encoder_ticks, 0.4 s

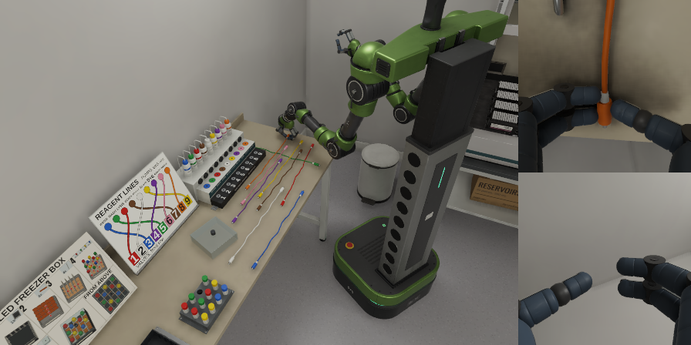R joints -5 15 128 10 -76 0, 679 -135 1257, 94 18 30, -27 -17 95, 22, tips 0 -20 129, 12 19 131, -12 19 131. L joints 0 12 87 -16 -62 -145, 618 233 800, 6 -11 -99, 87 50 0, 9, tips 0 14 128, 12 -12 130, -12 -12 131. Torso joints 616. Base. Camera -856 1191 2121, 66 -34 -67, -51 -85 -7
1990,2220,3504,2163,1188,2050,22,0,-20,129,12,19,131,-12,19,131,2049,2190,3043,1870,1339,398,9,0,14,128,12,-12,130,-12,-12,131,616,0,0,2048

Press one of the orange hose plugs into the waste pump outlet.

1990,2221,3503,2162,1188,2050,22,0,-20,130,12,19,131,-12,19,131,2050,2189,3036,1873,1342,398,0,0,-4,115,12,3,121,-12,5,121,616,0,0,2048
